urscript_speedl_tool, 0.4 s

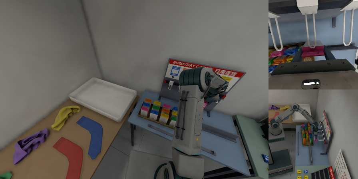R 551 599 492, 6 99 12, 90 0 -43, 65. Base. Camera 816, 0 68 74, 100 0 0

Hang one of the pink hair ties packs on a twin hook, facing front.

speedl(in_tool([0.048, 0.002, 0.010, 0.00, 0.00, 0.00]), a=5)
rq_move(112)
set_base([0.000, 0.000, 0.000])
